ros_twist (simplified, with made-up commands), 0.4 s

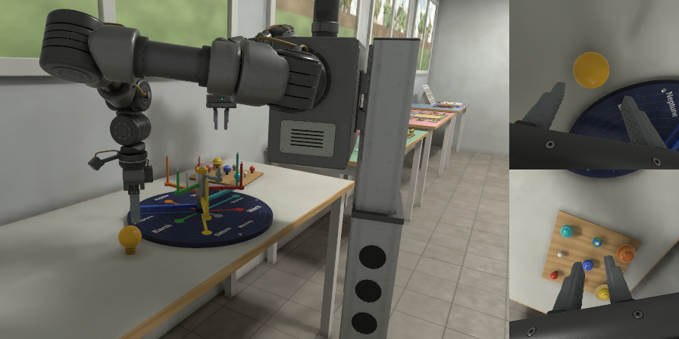R 481 -401 232, 0 0 -100, 87 49 0, 26. L 454 214 106, 0 0 -100, 57 -82 0, 71. Base. Camera -93 995 469, 29 -92 -26, -95 -30 3

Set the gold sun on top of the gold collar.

right_twist: {linear: {x: 0.000, y: 0.000, z: 0.000}, angular: {x: 0.00, y: 0.00, z: 0.00}}
right_gripper: {position: 0.026}
left_twist: {linear: {x: 0.005, y: 0.038, z: -0.031}, angular: {x: 0.00, y: 0.01, z: 0.07}}
left_gripper: {position: 0.071}
cmd_vel: {linear: {x: 0.000, y: 0.000}, angular: {z: 0.000}}
